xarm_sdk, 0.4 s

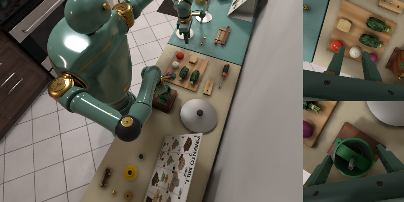R 381 50 120, 25 23 -94, 71 -71 1, 90. L 391 351 239, 23 4 -97, 14 -99 0, 36. Base. Camera 544 -380 940, -23 37 -90, 91 42 -5
right.set_servo_cartesian([381.1, 49.6, 120.5, 179.2, -19.6, 45.1])
right.set_gripper_position(695)
left.set_servo_cartesian([390.8, 350.9, 239.2, -179.7, -13.5, 8.1])
left.set_gripper_position(278)
base.move(0.0, 0.0, 0.0)

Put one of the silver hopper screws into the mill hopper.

right.set_servo_cartesian([378.7, 47.8, 128.1, 179.2, -19.6, 45.1])
left.set_servo_cartesian([390.9, 351.1, 239.3, -179.7, -13.6, 8.1])
base.move(0.1, 0.0, 0.0)
